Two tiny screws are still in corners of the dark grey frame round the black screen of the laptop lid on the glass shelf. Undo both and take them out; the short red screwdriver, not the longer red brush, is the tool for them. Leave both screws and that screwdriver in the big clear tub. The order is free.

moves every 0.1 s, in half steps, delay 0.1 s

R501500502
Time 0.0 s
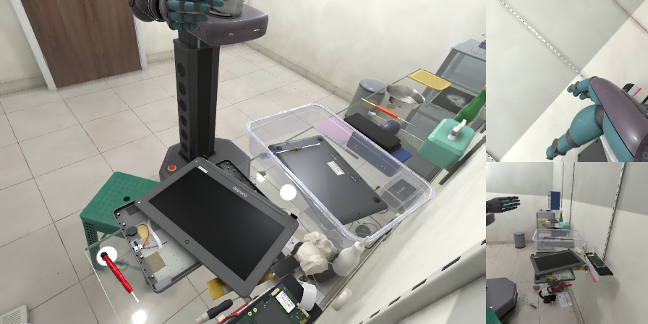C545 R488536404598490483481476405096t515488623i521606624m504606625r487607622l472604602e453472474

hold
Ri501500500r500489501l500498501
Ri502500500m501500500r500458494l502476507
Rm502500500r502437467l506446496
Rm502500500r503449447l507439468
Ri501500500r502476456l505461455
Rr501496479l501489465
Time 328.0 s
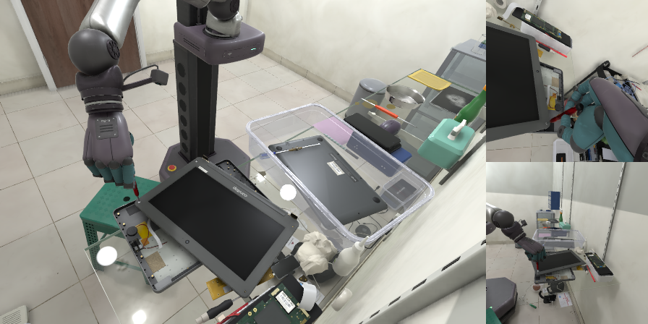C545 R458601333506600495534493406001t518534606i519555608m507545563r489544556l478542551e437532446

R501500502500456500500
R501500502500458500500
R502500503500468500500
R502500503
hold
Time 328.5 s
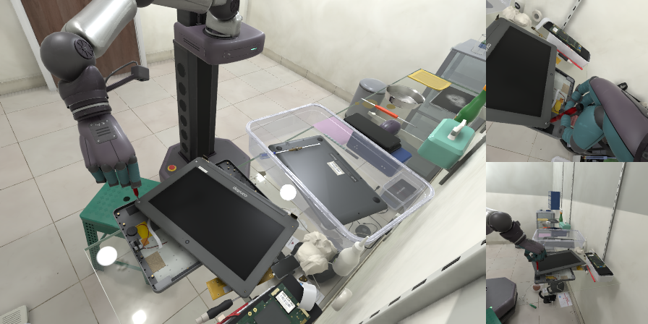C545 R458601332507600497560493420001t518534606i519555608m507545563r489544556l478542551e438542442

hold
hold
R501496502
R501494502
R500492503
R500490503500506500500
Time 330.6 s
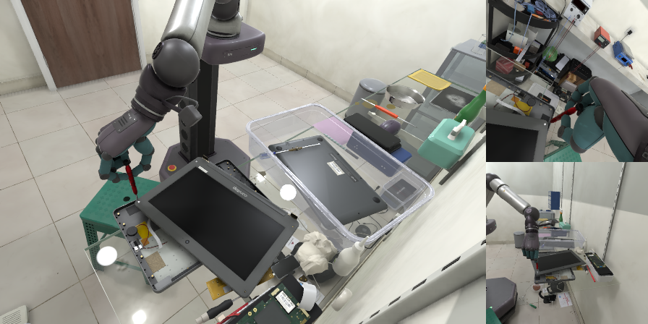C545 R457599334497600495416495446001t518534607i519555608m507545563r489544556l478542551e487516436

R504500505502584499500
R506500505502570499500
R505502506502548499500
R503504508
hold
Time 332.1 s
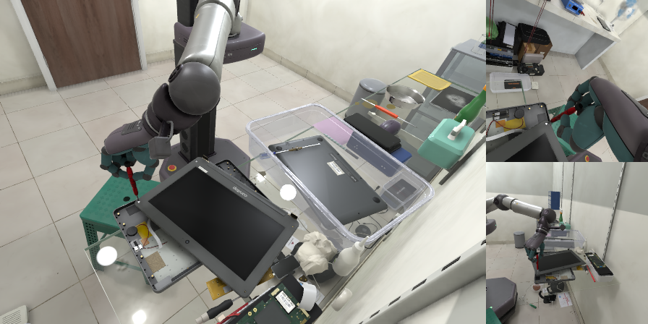C545 R458600334495600499400495502001t519534607i519555608m507545563r489544556l478542551e490541426

R500502503
hold
R500500503
hold
hold
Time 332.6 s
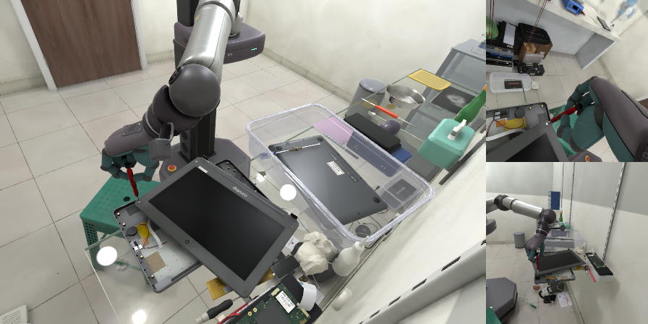C545 R458601334495600499400495502001t519534607i519555608m507545563r489544556l478542551e490541426

R501496504
R502494503
R506492501
R508494497
R508498497
R504502499
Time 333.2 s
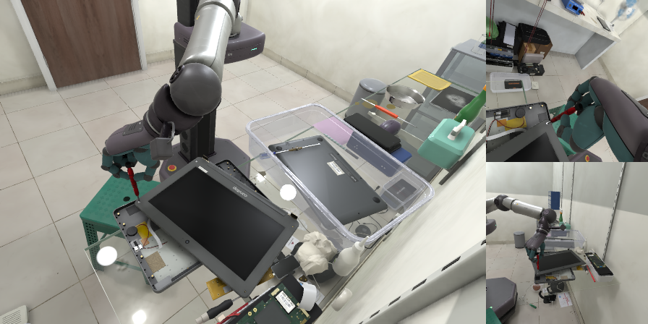C545 R459600334495600499400495502001t519534607i519555608m507545563r489544556l478542551e491542426

R502504503
hold
hold
R500500503
hold
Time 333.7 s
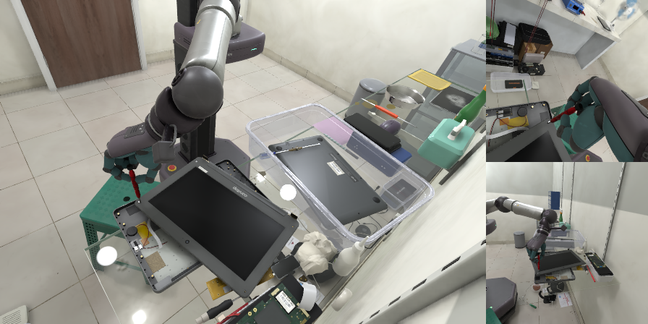C545 R459601334495600499400495502001t519534607i519555608m507545563r489544556l478542551e491544425

hold
hold
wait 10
Rt500506498
hold
hold
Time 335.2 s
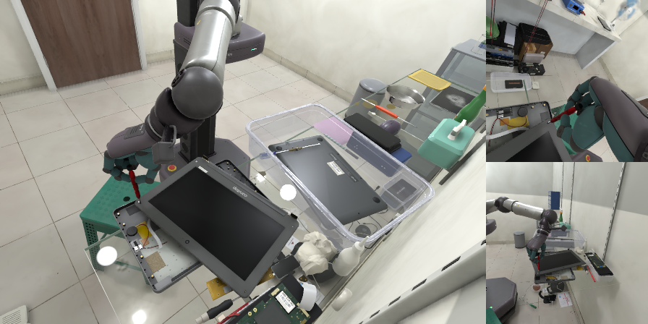C545 R459601333495600499400495502001t519534607i519555608m507545563r489544556l478542551e491544425

hold
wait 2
R501494504
R501490504
R498490507
R495492509
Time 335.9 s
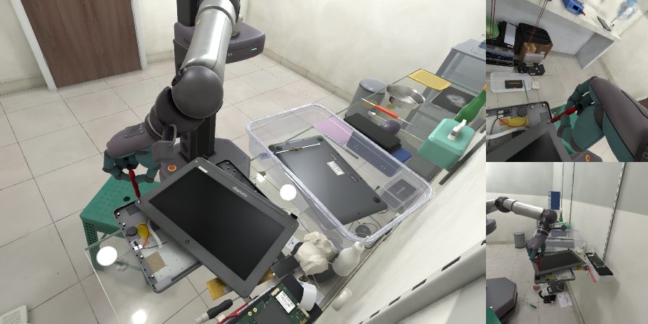C545 R459601334495600499400495502001t518534607i519555608m507545563r489544556l478542551e491544425

R492496509
R495500506
R498500504
hold
R500500503
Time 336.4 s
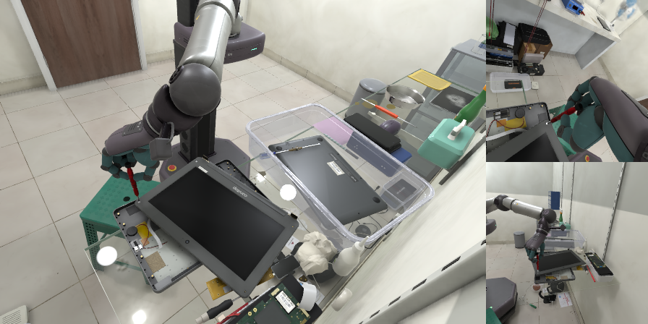C545 R458600334495600499400495502001t518534607i519555608m507545563r489544556l478542551e491542426

hold
hold
hold
R501498504
hold
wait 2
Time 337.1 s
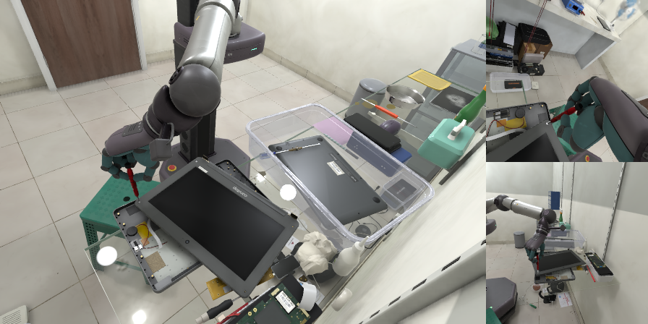C545 R458601334495600499400495502001t518534607i519555608m507545563r489544556l478542551e491542426

hold
R500500503
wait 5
R501498504
R501494504
R501488504
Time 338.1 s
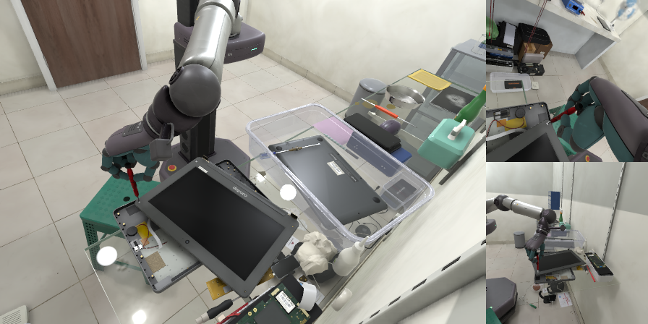C545 R458601334495600499400495502001t518534607i519555608m507545563r489544556l478542551e491542426

R501480504
R503472508500502500500
R508468514500508500500
R519474528500518500500
R531482544500528500500
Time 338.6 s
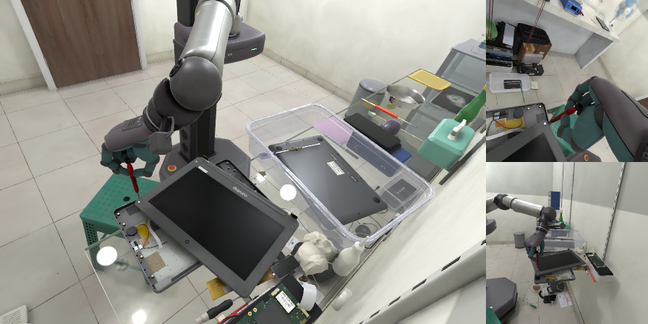C545 R459597335495600499400495504001t518534607i519555608m507545563r489544556l478542551e491540426

R541490557500538500500
R547492564500544500500
R551496569500546500500
R552496571500546500500
R552496571502546499500
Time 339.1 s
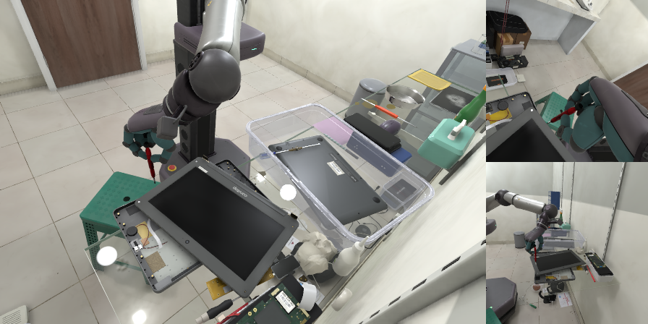C545 R466595345495600500404495528001t518534607i519555608m507545563r489544556l478542551e495533428

R551496572502548499500
R551496569502548499500
R551498569502548499500
R551498569500546497500
R550500568500544497500
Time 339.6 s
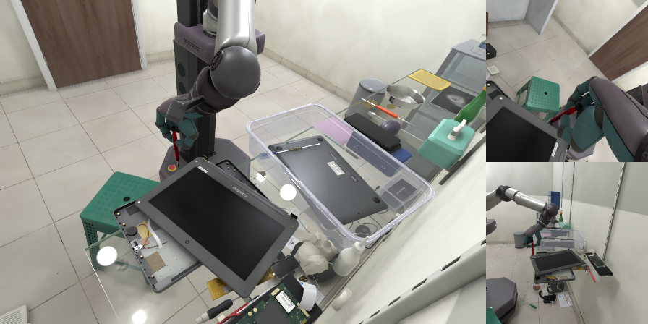C545 R476595359496600501418496558001t518534607i519555608m507545563r489544556l478542551e499527431

R543502558502538499500
R531508544502530499500
R519510528500518500500t500506497i501496498
R509512515500510500500
R503508508
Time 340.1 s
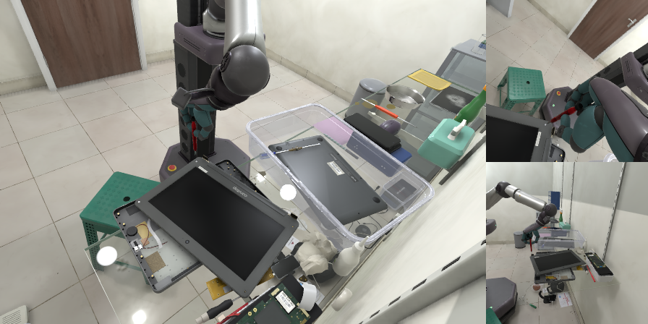C545 R484596369497600502435496576001t518535607i519555608m507545563r489544556l478542551e501522433

hold
hold
hold
R500498503500492500500e496494501
R498496501500482500500
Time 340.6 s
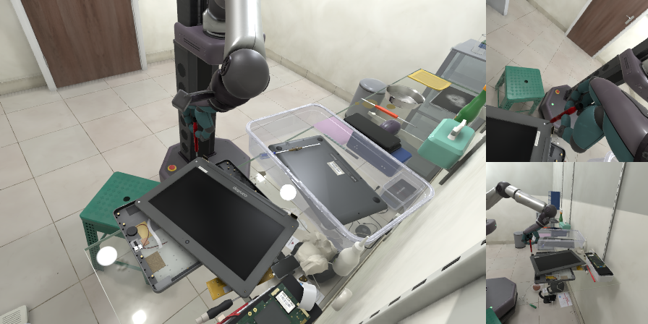C545 R485597370497600503436496577000t518535606i519555608m507545563r489544556l478542551e502523433

R498494501501472502500
R498494501501464502500
R501492502502460503500
R500492503501458502500
R500492503501462502500
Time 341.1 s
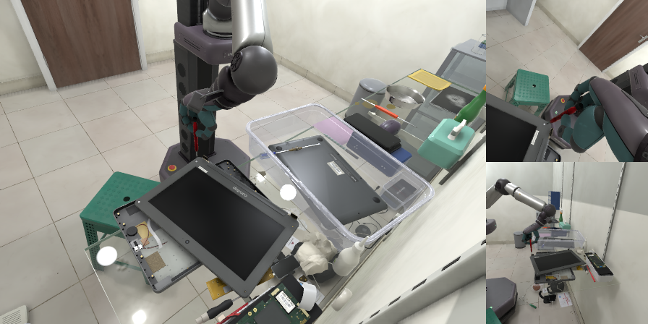C545 R485597370495600503422495562000t518535606i519555608m507545563r489544556l478542551e503518436

R500494503501468502500
R498496501501480502500
hold
R498498501
hold
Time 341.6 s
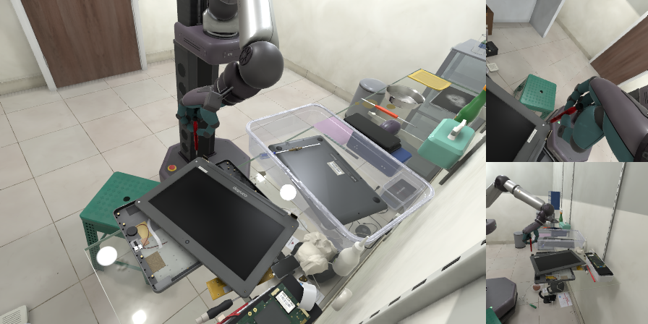C545 R484596369494600503412493547000t518535606i519555608m507545563r489544556l478542551e504514439

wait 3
Re497506502
R500496503e498512504
Re498516507
Re498520507
Re499524508
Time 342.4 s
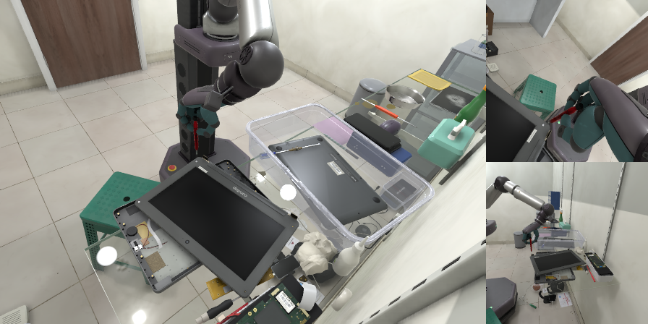C545 R485596369494600503412494547000t518535606i519555608m507545563r489544556l478542551e504515440

Re499528508
Re499532508
Re497534510
Re497538510
Re497540510
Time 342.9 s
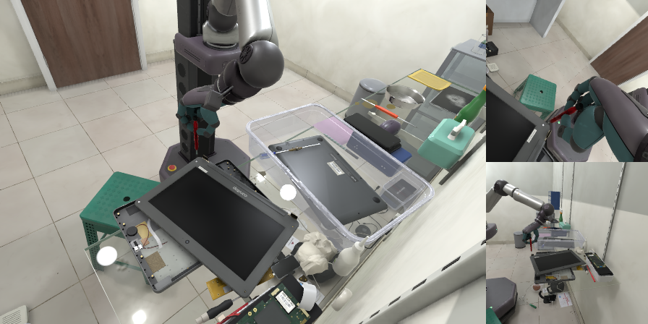C545 R485596369494600503412494547000t518535606i519555608m507545563r489544556l478542551e504520441

Re500542510
Re499542508
Re499544508
Re499546508
Re499548508
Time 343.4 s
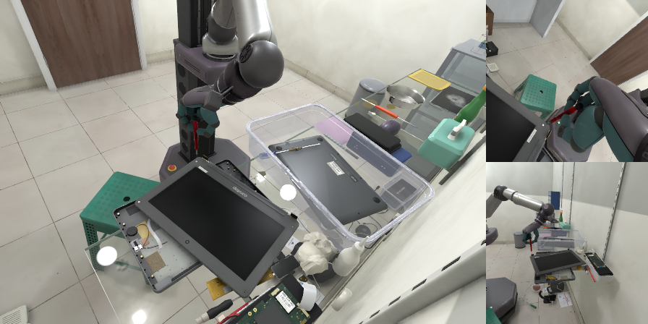C545 R485596369494600503412494547000t518535606i519555608m507545563r489544556l478542551e503528443

Re499550506
Re499550506
Re500550503
Rt502505498e500550503
Re498550501
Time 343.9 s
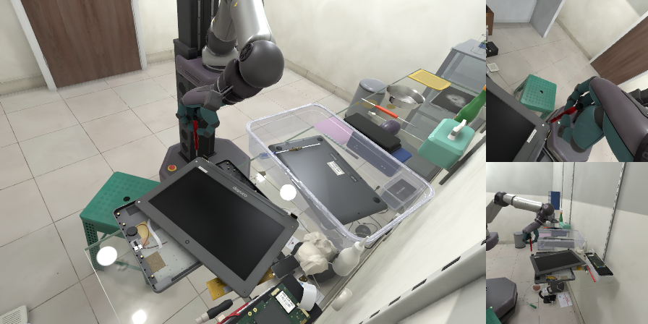C545 R485596369494600503412494547000t518535606i519555608m507545563r489544556l478542551e503537445

Re498546501
R500500503e500538500
Re500530500
hold
hold
